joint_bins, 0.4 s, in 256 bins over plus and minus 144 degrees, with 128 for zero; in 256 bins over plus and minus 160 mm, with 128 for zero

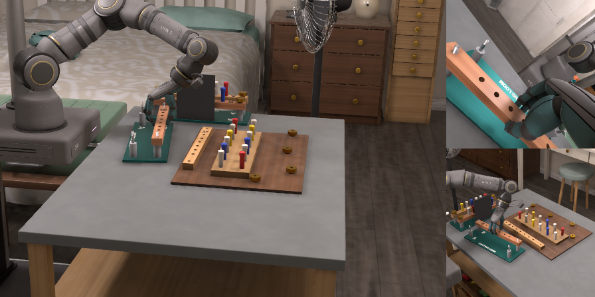R joints -39 53 -65 86 26 103 140, 413 -53 62, -1 2 -100, -99 -14 1, 22, tips 13 21 104, 18 56 106, 3 56 105. Torso joints 408. Base. Camera 834 -1861 662, -13 93 -34, 99 15 2

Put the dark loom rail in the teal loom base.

128 127 128 126 127 129 127 90 128 123 128 128 133 128 128 132 128 128 128 128 128
